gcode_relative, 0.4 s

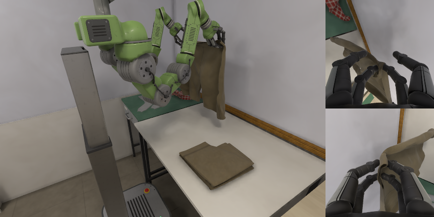R 646 -50 569, 75 5 -66, -67 2 -75, 0, tips 19 -6 145, 18 10 146, -18 10 145, -18 -5 144. L 645 286 570, 70 -16 -69, 65 -24 72, 58, tips 18 37 146, 18 -37 147, -18 -3 146, -18 11 148. Base. Camera -119 -820 684, 39 81 -44, 89 -46 -6

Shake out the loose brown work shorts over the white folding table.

T2 G91 G1 X0.0 Y0.0 Z0.0 A0.0 B0.0 C0.0 S58.6
